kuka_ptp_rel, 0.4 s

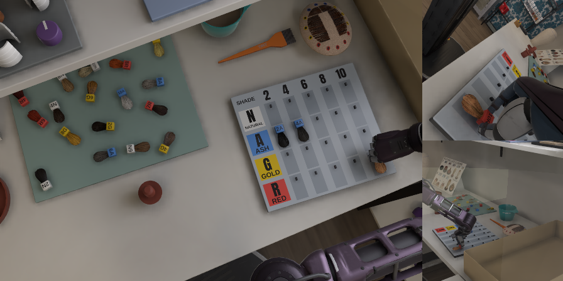R joints 81 108 -119 66 145 -78 -144, 165 -560 41, 17 -2 -98, 20 98 1, 8, tips 14 25 105, 13 52 106, 6 38 52, -8 35 47, -18 35 43. Torso joints 601. Base. Camera 177 -104 1130, 20 -12 -97, -52 -85 0

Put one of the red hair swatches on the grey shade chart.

PTP_REL {A1 0.75, A2 -1.38, A3 -2.64, A4 -1.84, A5 1.61, A6 -0.22, A7 -1.49}
GRIP(0.0)
